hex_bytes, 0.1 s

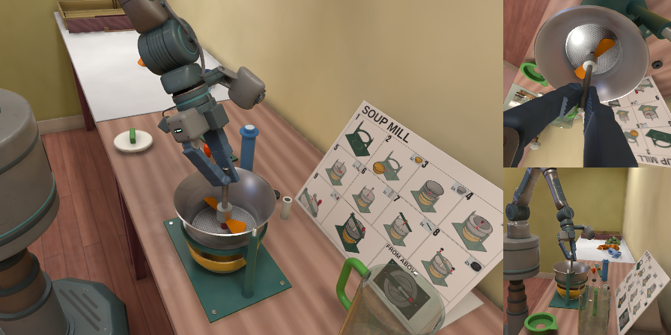R -10 425 530, 44 86 -26, 52 0 86, 11. Camera 1413, 5 60 80, 100 -8 0

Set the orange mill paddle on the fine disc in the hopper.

8097FF812800800800FFF
